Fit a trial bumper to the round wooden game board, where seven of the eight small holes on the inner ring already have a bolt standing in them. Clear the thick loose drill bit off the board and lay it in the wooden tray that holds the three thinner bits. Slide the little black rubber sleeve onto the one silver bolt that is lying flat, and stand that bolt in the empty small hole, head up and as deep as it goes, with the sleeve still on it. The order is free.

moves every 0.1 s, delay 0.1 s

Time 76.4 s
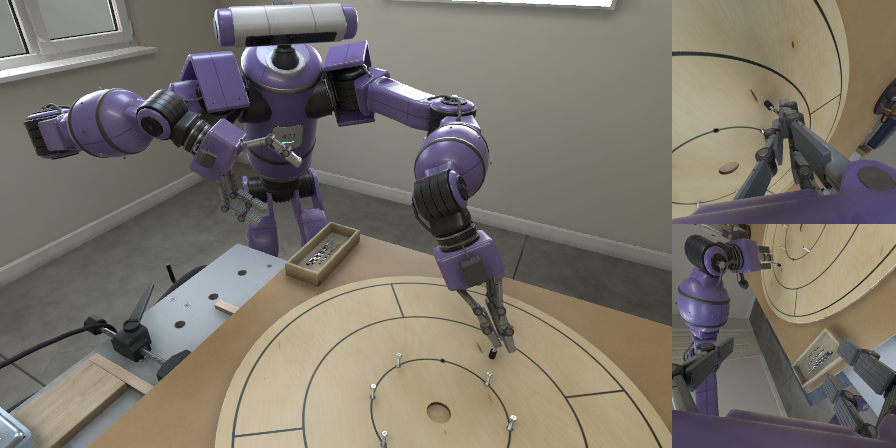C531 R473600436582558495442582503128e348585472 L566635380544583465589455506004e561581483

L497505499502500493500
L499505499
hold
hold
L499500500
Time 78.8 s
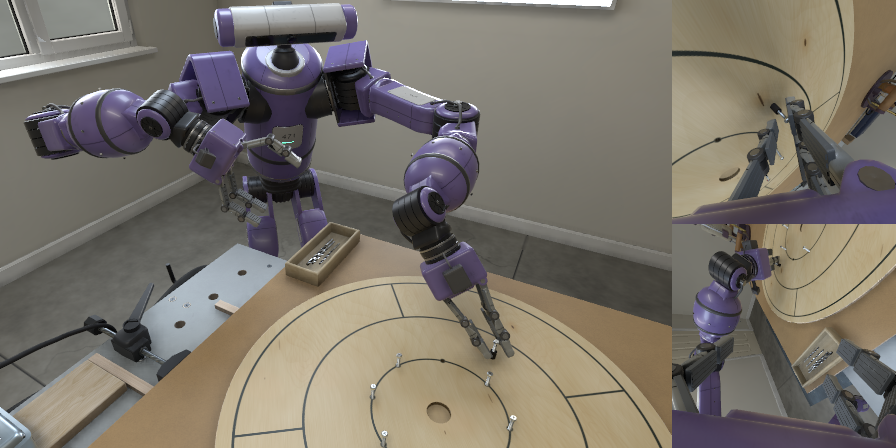C531 R473600436582558495443582503128e348585472 L565641380549573453586451515019e566586487

L500505500
L500503500
L500502500
hold
hold
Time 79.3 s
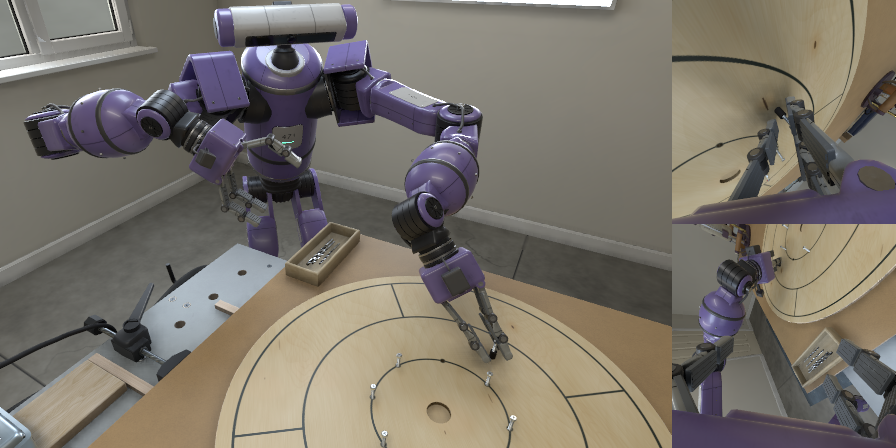C531 R473600436582558495442582503128e348585472 L565643381549572451586452516019e567587488

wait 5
L500500500499500500489
hold
L500500500
hold
hold
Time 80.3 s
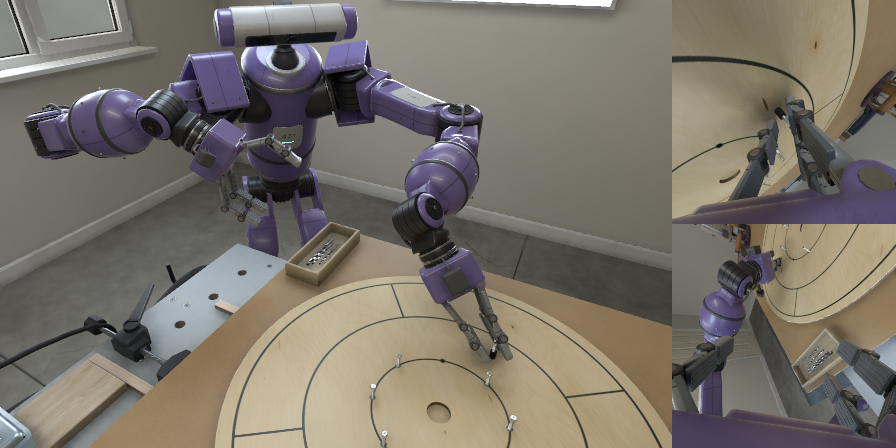C531 R473600436582558495442582503128e348585472 L565643381549572451586452516018e567587488

hold
hold
hold
hold
hold
L500498500
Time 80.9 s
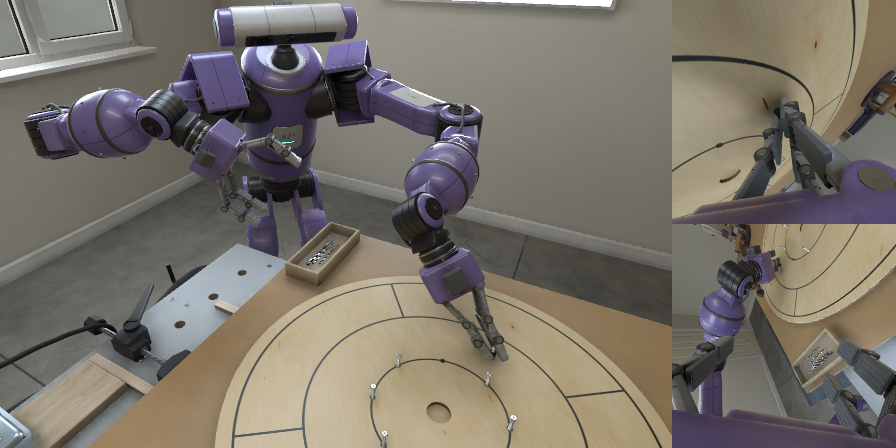C531 R473600436582558495442582503128e348585472 L565643380549572451586452516006e567587488

L500496500
L500493500
L500489500
L500484500
L499480500500501500500
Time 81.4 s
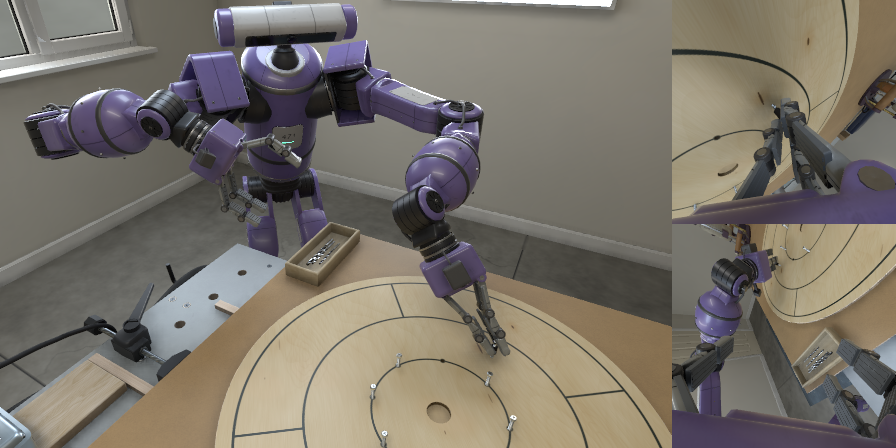C531 R473600436582558495442582503128e348585472 L565639380549572451586452516006e567585488

L494478500501503500500
L488479500501506500500
L478485499500510500500
L470491499500513500500
L467498499500515500500
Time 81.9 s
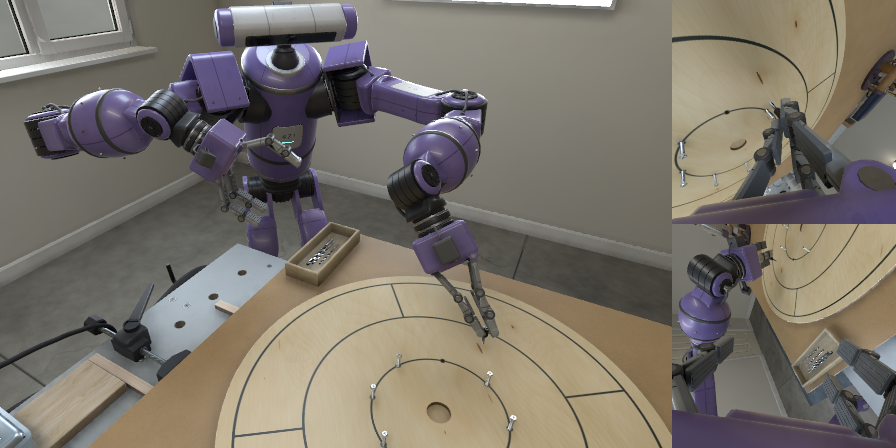C531 R473600436582558495443582503128e348585472 L556628380541572444588452503006e569579489

L469502499500514500500
L476508499500511500500
L484511499500508500500
L493512500
L498511500
